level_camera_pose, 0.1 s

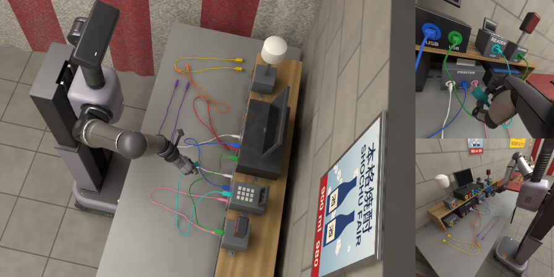R 61 1650 633, 44 88 20, 56 -9 -83, 5, tips 17 27 90, 15 50 92, 5 38 53, -9 36 47. Base. Camera 1816, 6 91 42, 100 -7 0
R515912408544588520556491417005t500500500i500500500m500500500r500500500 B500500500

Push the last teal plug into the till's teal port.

R516907421546588512533496406000t501525482i506476479r500499499
